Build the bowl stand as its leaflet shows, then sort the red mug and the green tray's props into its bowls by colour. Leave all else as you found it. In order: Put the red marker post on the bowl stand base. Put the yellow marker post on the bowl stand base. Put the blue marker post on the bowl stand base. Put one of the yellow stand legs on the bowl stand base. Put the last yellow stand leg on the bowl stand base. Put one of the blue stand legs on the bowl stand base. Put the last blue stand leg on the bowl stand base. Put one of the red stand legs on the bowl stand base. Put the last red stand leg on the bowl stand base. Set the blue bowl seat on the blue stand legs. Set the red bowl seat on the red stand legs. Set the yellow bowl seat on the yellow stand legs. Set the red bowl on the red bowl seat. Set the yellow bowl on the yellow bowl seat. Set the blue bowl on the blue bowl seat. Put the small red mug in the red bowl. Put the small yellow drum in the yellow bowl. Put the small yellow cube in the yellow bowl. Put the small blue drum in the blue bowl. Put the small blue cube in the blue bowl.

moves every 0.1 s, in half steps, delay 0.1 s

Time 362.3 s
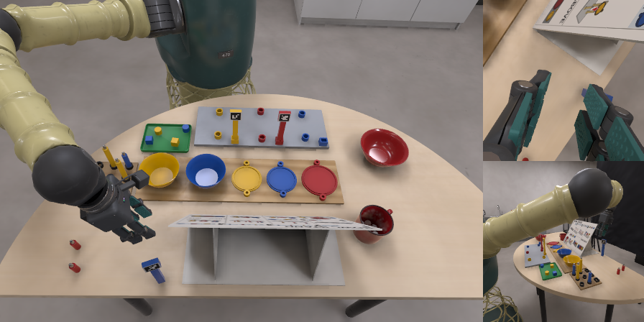C554 R452657314523597509532501405038e367604406

R522530437498496498500
R515528460
R508514483
hold
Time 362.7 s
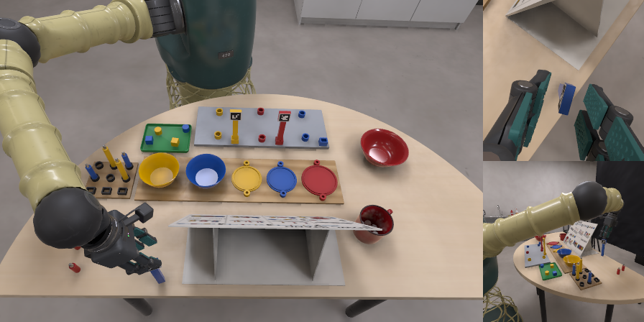C554 R455662305524597510534501406038e375606401

R502500500498500500500
hold
R500504500
R502518498
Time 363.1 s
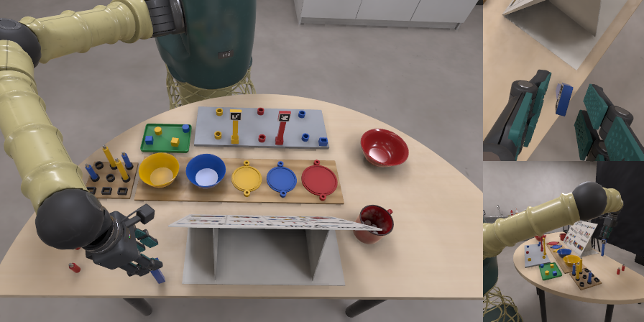C554 R456663305524597509534500406038e375607401

R505534497500498500500
R505544497
R502544498
R502528500
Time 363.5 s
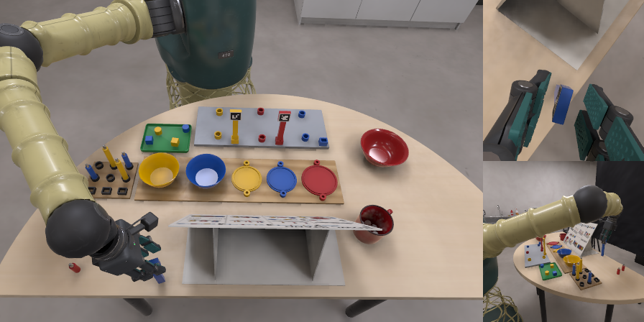C554 R456672304524597510535501406038e375609400

R502514502
hold
R500500500
hold
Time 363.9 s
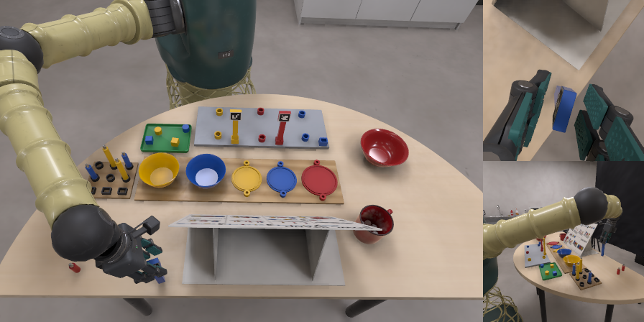C554 R456674304524597509535500406038e375610399

R502500500500500500462
hold
hold
hold
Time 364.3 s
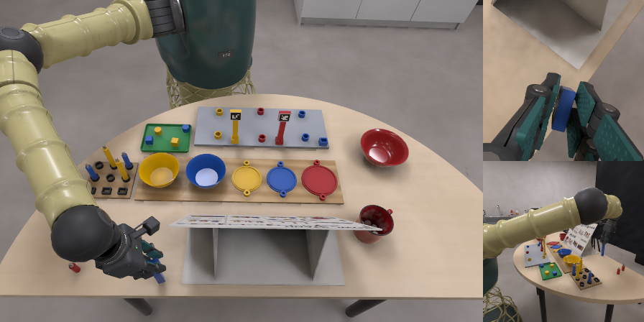C554 R456674304524597509535500406011e375610399

hold
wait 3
R500470502e497496503
R501440504e499484506
R503414513e499468512
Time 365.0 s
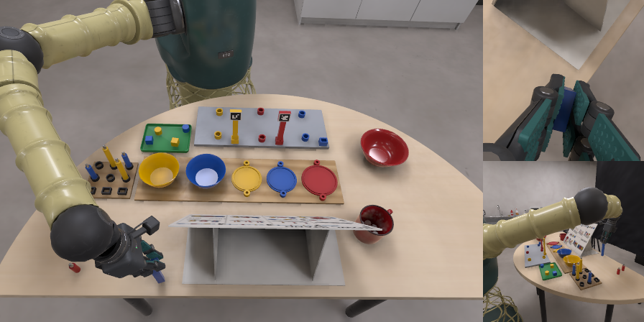C554 R456670304524597509535500406011e375609400

R508400522e498460518
R509394535500502500500e493458521
R513398546e489458524
R518406559500504500500e482458529
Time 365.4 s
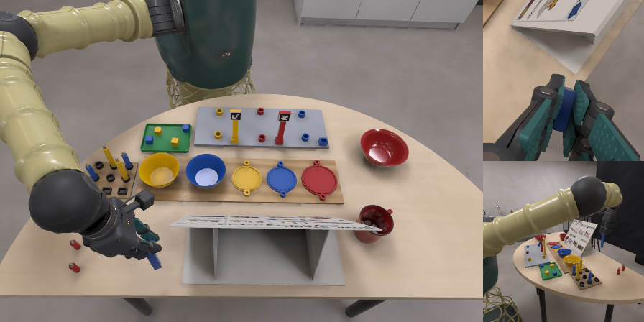C554 R457649310524597509534500406011e373600405

R522412568e479460530
R525420575502504500500e479462530
R528426578502504500500e481466531
R533434583502504500500e481468531
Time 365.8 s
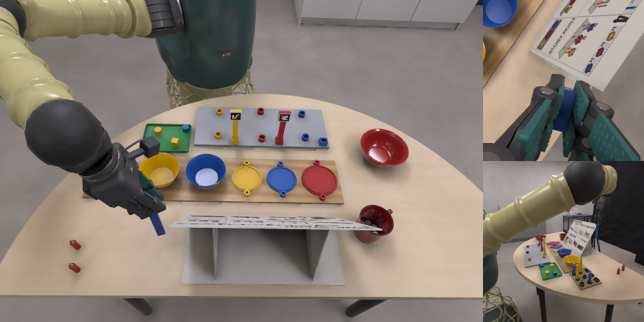C554 R462630325524597507531499405011e368591412

R536440588502506500500e482470529
R540446590502506500500
R544452589502506498500
R551456589502504498500
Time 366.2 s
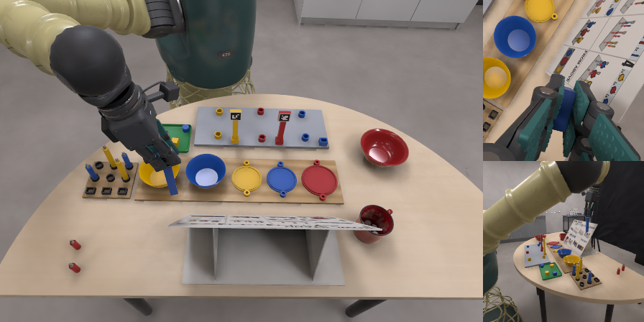C554 R469618344524597507527500404011e365584418

R556460592500504500500
R560466591500506500500e506472518
R565472590502508498500e514474513
R568478584502506498500e520470512
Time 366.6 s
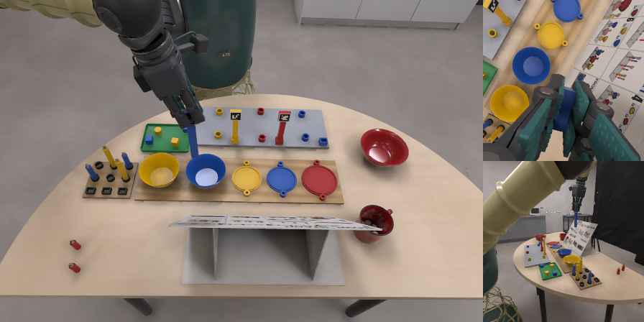C554 R481610363525597505523499403011e366578422

R572482583502506500500e528464510
R579488580500506500500e535464508
R584492577500506498500e541462507
R586498574502508498500e548462506
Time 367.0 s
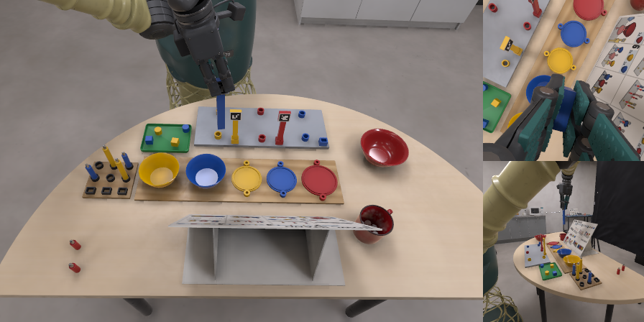C554 R497607381525597504518499402011e373569425

R587504570502508498500e554464504
R592510565500506498500e561466501
R594512559500506500500e567466500
R597518555500506500500e574468497
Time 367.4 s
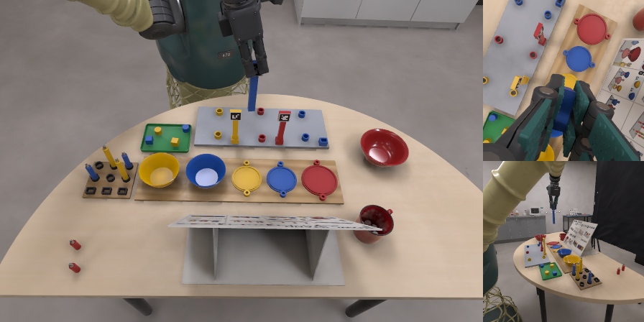C554 R516608396525597503513500401011e387561425

R597526552500506498500e576472498
R597532545500506498500e580476497
R597536541500506498500e585480496
R598544537500506498500e587484494
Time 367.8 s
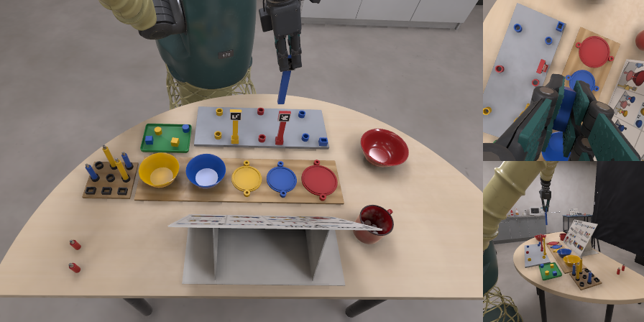C554 R536614406525597502508500400011e405555425

R595552533500506498500e589488495
R592558528500506498500e589496495
R587566523e588502492
R582576520500504498500e586508490
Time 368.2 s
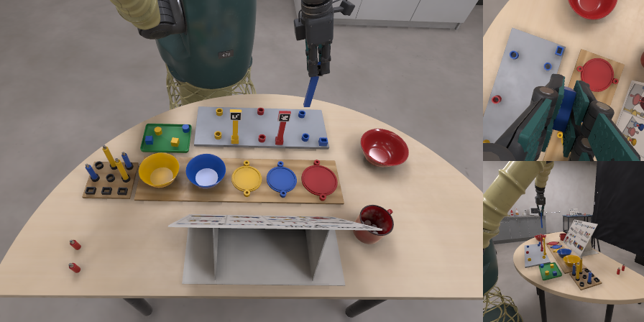C554 R556626414525597501504500400011e425554424

R573582514500506498500e580512489
R563590511e574518487
R553596509498502500500e568520486
R538600506498502500500e557524484
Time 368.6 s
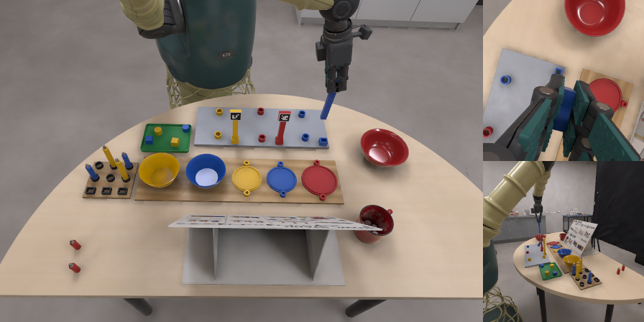C554 R571644417525597501501501400011e441557421

R524594503
R510574500
R504552501
R500526500
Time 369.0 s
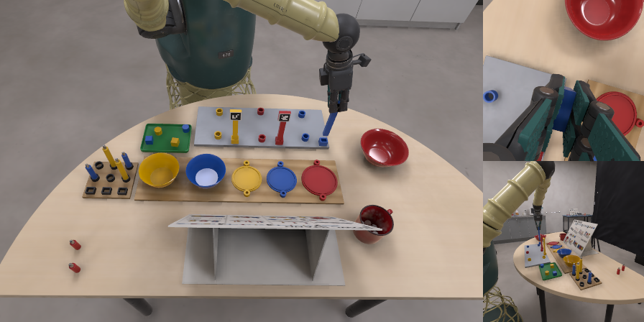C554 R575662418525597500500500400011e449561419

hold
hold
hold
R500500500
R500502502
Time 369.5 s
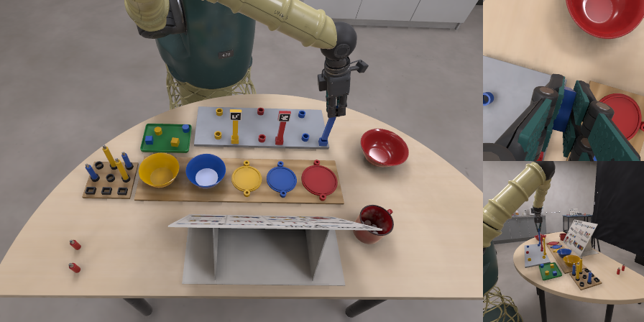C554 R575664418525597500500500400011e449561419

R500506502502500500500
R502510502
R502510500
R500510500
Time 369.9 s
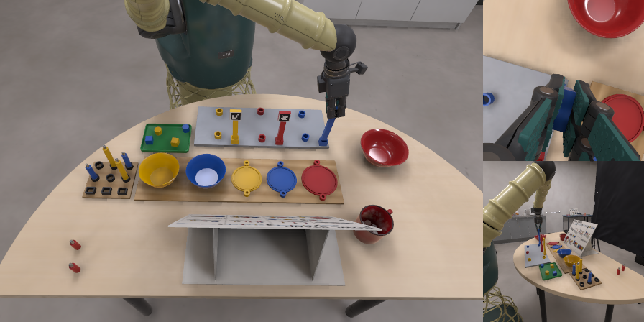C554 R575666418525597501500501400011e450562418

R500510500
R500512500
R500512500
R500510502
